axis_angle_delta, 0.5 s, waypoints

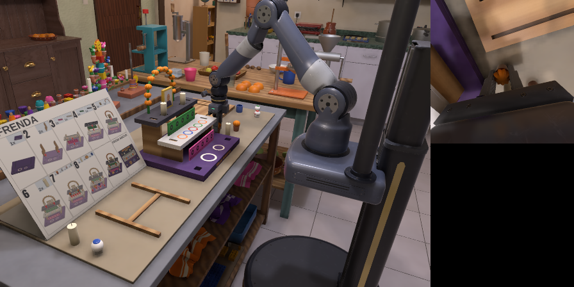R 528 -123 34, 0 0 -100, 0 -100 0, 29. Base. Camera 14 1088 595, 36 -83 -44, -91 -41 4

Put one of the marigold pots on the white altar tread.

position: 0.0 1.0 6.1; rotation: -0.78 0.62 -0.11 0.1; gripper: 2.5
base: 0.0 0.0 0.0
